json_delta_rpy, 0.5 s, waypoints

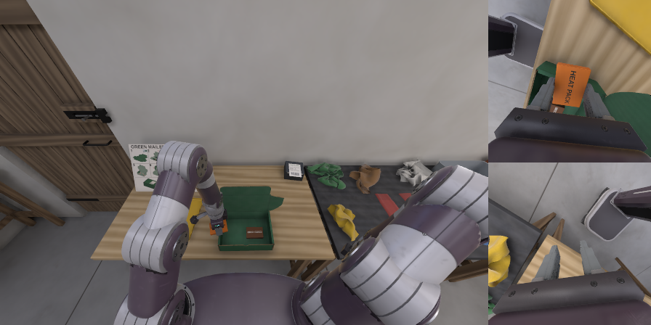R 193 -383 149, -1 1 -100, -71 70 1, 40. L 371 112 113, 0 1 -100, 98 22 0, 54. Base. Camera 24 -3 848, 73 -1 -69, -1 -100 0

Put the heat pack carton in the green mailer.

{"right": {"position": {"x": -0.1, "y": -0.5, "z": -0.1}}, "left": {"position": {"x": 8.8, "y": -80.4, "z": 2.0}, "rotation": {"roll": -0.5, "pitch": 0.4, "yaw": -12.6}, "grip": 0.55}, "base": {"forward": -0.1, "left": -0.1, "turn_left": 0.0}}
